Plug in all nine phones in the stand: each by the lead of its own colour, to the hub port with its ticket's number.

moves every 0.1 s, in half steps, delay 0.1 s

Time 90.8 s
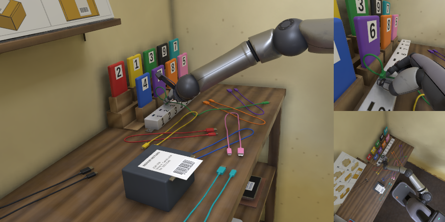C522 R494593499440567543550490586002t517530604i514552606m505538553r492536547e573536442

R496518496510500497500
R496518494512500499500
R496518494510500503500
R498518496504498504500
R498516500490498503500
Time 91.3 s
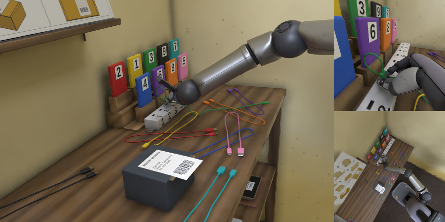C522 R494593499439564548550484585001t518531603i514552606m505538553r492536547e573537441

R498514502478500499500
R496510502478500493500
R494510500487500489500
R494512498498500492500
R496512496508500496500
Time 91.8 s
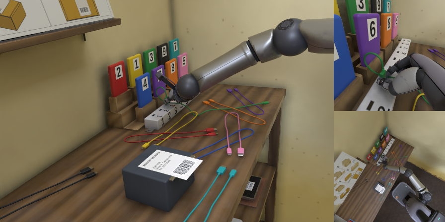C522 R494594499440569542549490587001t518531603i513552606m505538553r492536547e573536442

R496514494510500499500
hold
R496512496
hold
hold
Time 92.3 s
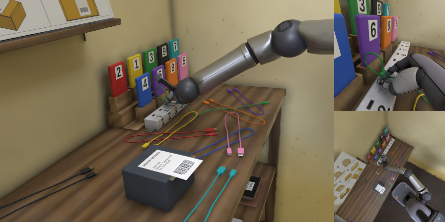C522 R494594499441567545549486586001t518531603i513552606m505538553r492536547e572537441

R496512496500498498500
R496514496504498498500
R496516496506498496500
R496518496508498496500
R496518496510498495500
R496518496514500497500
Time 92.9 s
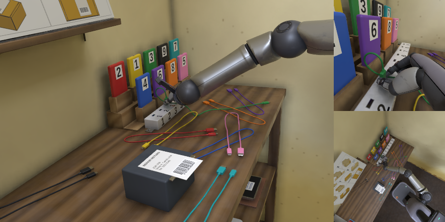C522 R494594499441566547548482586001t518531603i513552606m505538553r492536547e572537441

R496514496510500501500
R498514496504500504500
R498512498490498503500
R498510500478498501500
R496510502478500495500
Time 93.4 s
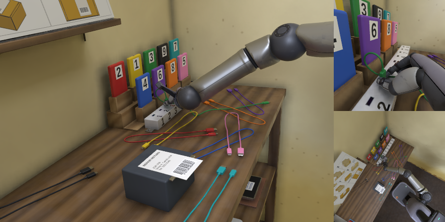C522 R494595499440562550548478585001t519531603i513552606m505538553r492536547e571538440

R496510500487500489500
R496512498498500492500
R496514496508500496500
hold
R496514496506500500500
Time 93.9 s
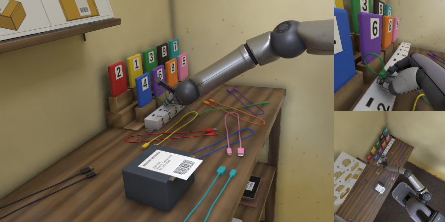C522 R494595499442567546548482586001t519531603i513552606m505538553r492536547e572537440

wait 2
R496512498
hold
R496508498t498523490i505472487r500500501
R498500498t495511496i502484494m500499504r500499504
R498496498t494496500i500499498m500498506
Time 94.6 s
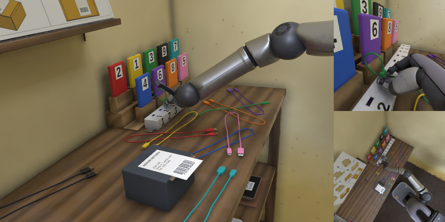C522 R494595499442565549548479585001t519531603i513552606m505538553r492536547e571538440

R498496498t494491501i500505499m500499505r500498506
R504496494t494490501m500500503r500499506
R515492489t495490501i500504500m500500502
R527486479t495492501i500500501m500500502r500500502
R538476468t495494501m500500502
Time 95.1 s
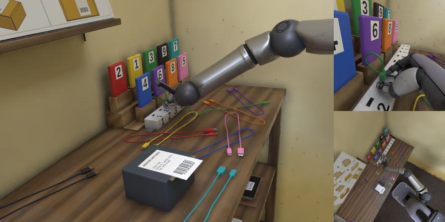C522 R494594498442566548548480585010t515524604i513557605m506536559r492534555e572536441

R550458457t495497500i500498500m500500502e552448535
R561434447t499501500e568436540
R567410444t502504500e578428538
R569390448m500501501
R567378454
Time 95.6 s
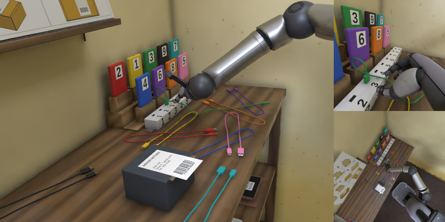C522 R503587491442566548548480585014t510520605i513556605m506536562r492534556e583525448

R564372461
R558378467
R550390471
R537416478
R521450485
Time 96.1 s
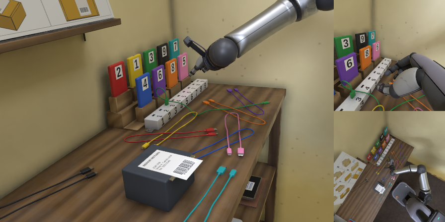C522 R517561483442566548548480586011t512523605i513556605m506537562r492534556e599510451

hold
hold
hold
B500500501
B500500507
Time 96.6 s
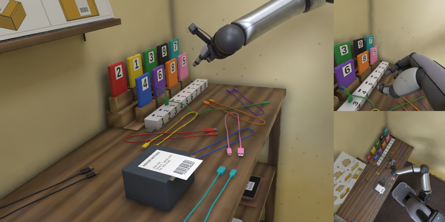C522 R519555481442566548548480585011t512523605i513556605m506537562r492534556e603507451

R500498498 B500500519
R500498498 B500500533
B500500547
B501500558
B501500567
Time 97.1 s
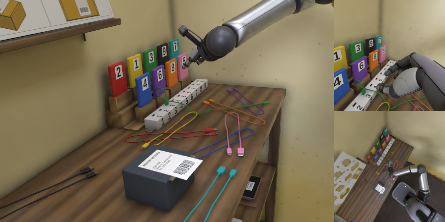C522 R508555474438566543540480589011t512523605i513556605m506537562r492534556e594507450

B500500574
B500500578
B501500579
B501500578
B500500573
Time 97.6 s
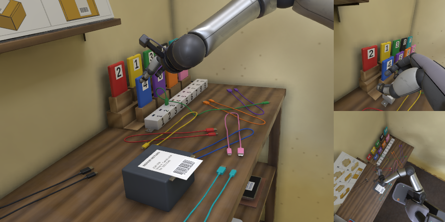C522 R478555444429566526516480597011t512523605i513556605m506537562r492534556e566507444

B500500566
B500500557
B501500545
B500500532
B500500518
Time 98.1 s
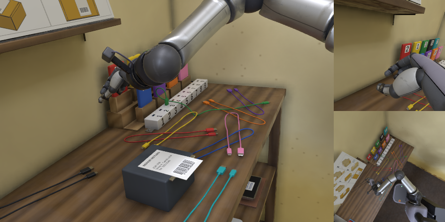C522 R458555414425566509494480598011t512523605i513556605m506537562r492534556e545507433

hold
hold
hold
hold
hold
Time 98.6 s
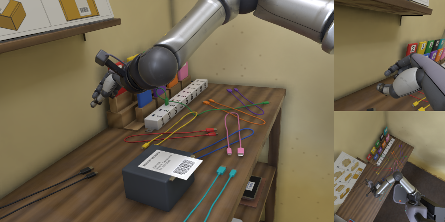C522 R456555409425566507491480597011t512523605i513556605m506537562r492534556e542507432

R511516519498488500500
R522536539496478498500
R533550556492468496500
R537552558492462496500
R537550552490460495500
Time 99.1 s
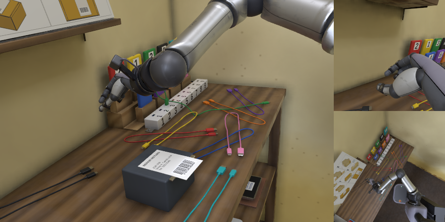C522 R459561415426567496479482596011t512523605i513556605m506537562r492534556e548510438

R535550548492460494500
R536548546492460494500
R538546546492460494500
R542546546492460494500
R544546546492460494500
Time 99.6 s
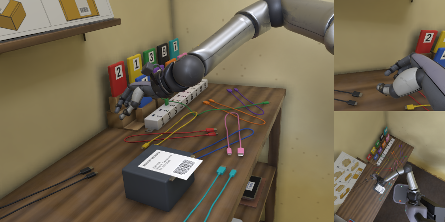C522 R467571425433569472452489587011t512523605i513556605m506537562r492534556e567519450

R546548547494462492500
R548550547494462492500
R552554547494462492500
R552558547494460492500
R548564543496464494500
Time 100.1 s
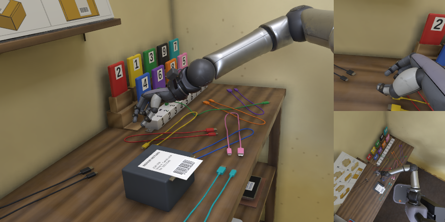C522 R477582434448571453430497571011t512523605i513556605m506537562r492534556e585530455

R542568536498468496500
R529568526500478498500
R515564515
R506548504
hold
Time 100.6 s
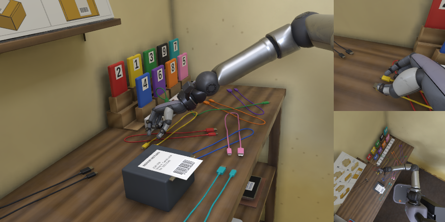C522 R484596440459572443419500558011t512523605i513556605m506537562r492534556e589534455

hold
hold
hold
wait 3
R500500496
hold
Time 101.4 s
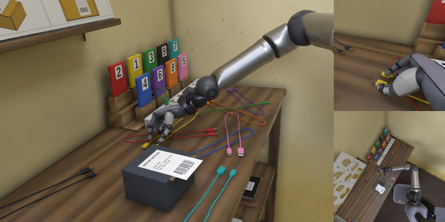C522 R484598440460572443418500558011t512523605i513556605m506537562r492534556e587533455

hold
hold
hold
R498512498
R498522498500500498500
R498528498
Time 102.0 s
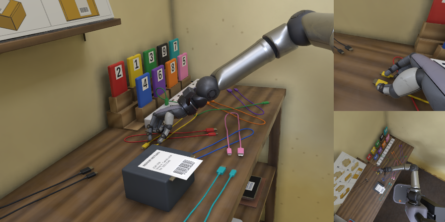C522 R484599440460572443418500558011t512523605i513556605m506537562r492534556e587533455

R498524498
R500518496
R500512496
hold
hold
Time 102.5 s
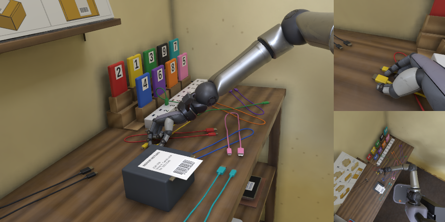C522 R484603440461572443418501557010t513523605i513556605m506537562r492534556e583532455

hold
hold
hold
Rt499503500i500496500
Rt499504500
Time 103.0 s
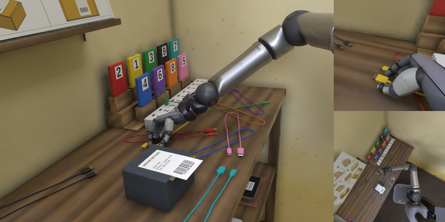C522 R484603440460572443418500558010t514523605i513556605m506537562r492534556e584533455

Rt499505500i500495500
Rt499506500i500494500
Rt499506500i500494500
R502506498t499503499i500496499
Rt500508497i501491497m500500498r500500498
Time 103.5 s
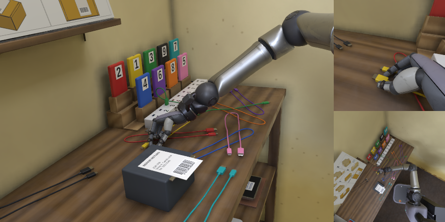C522 R484603440460572443418500558005t514527606i513553607m506537562r492534556e584533455

Rt500513495i502487495m500500497
Rt500513495i502486495r500500497
R502500498t500513496i502485495m500500497
R502492498r500500498
R502484498m500500497r500500498e508494502
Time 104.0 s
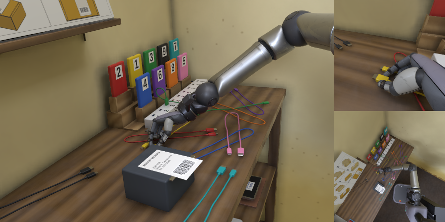C522 R484603440460572443418500558003t514529604i513552606m506537559r492534552e584533455

R500474498t501512496i502488496r500500498e514496503
R500466498t501508498i501492498m500500497r500500498e518496501
R500464496t501507498i501494498r500500498e522506501
R500470496i501493498r500501499
hold
